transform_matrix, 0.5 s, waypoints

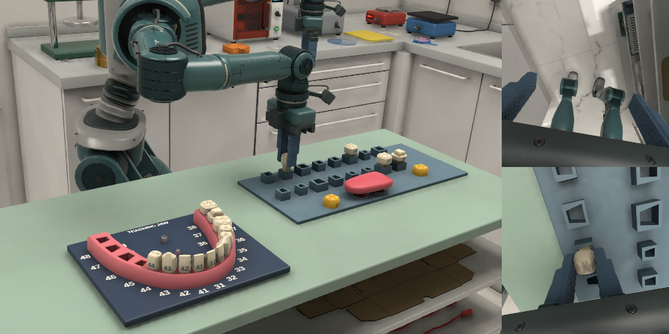R 343 -377 54, 0 0 -100, 51 -86 0, 23. L 454 112 159, 0 0 -100, 0 -100 0, 110. Base. Camera 156 -1611 560, 8 92 -39, 100 -7 5
right matrix: 0.861 0.508 -0.001 0.343 0.508 -0.861 -0.001 -0.377 -0.001 0.000 -1.000 0.054; gripper: 0.023
left matrix: 1.000 0.000 0.000 0.454 0.000 -1.000 0.000 0.112 0.000 0.000 -1.000 0.159; gripper: 0.110
base: 0.000 0.000 0.000

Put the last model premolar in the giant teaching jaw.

right matrix: 0.943 0.332 -0.004 0.302 0.332 -0.943 -0.001 -0.437 -0.004 0.000 -1.000 0.120; gripper: 0.000
left matrix: 1.000 0.000 0.001 0.454 0.000 -1.000 0.000 0.112 0.001 0.000 -1.000 0.159
